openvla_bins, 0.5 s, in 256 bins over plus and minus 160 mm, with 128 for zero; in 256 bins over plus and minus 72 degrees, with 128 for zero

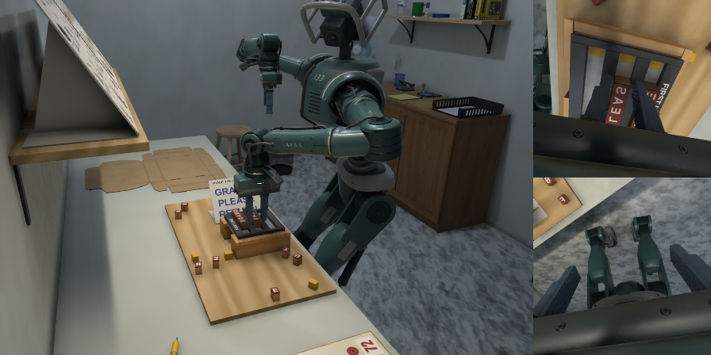R 5 -247 1470, -1 92 39, -7 -38 92, 110. L -26 104 1127, -1 92 38, -93 13 -35, 27. Base. Camera 628, 1 -92 -39

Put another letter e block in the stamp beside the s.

128 128 128 128 128 128 255 136 128 92 128 101 117 75 128 128 128
